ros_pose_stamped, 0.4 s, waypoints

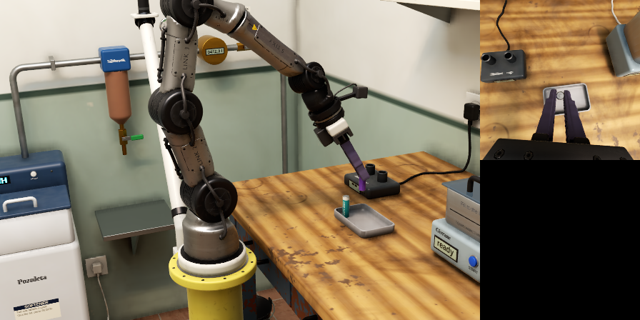R 337 3 110, 48 -11 -87, -21 -98 1, 13. Camera -290 -1074 559, 30 90 -32, 94 -33 -4
pose: {position: {x: 0.3372, y: 0.0029, z: 0.1103}, orientation: {x: 0.963, y: -0.102, z: 0.250, w: 0.029}}
gripper: {position: 0.0126}

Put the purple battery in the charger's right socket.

pose: {position: {x: 0.4172, y: 0.0913, z: 0.1085}, orientation: {x: 0.982, y: 0.010, z: 0.187, w: -0.001}}
gripper: {position: 0.0000}
